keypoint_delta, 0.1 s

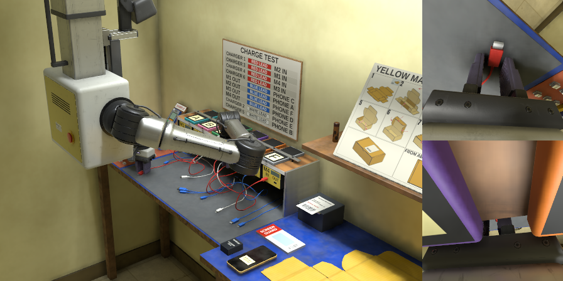R 64 904 1906, 0 100 0, 59 0 -81, 15. L -288 1015 2084, 0 100 0, -87 0 50, 27. Camera 1854, 0 39 92, 100 0 0

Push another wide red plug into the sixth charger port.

R505500504510500488492500512 L499504500501500500501499500
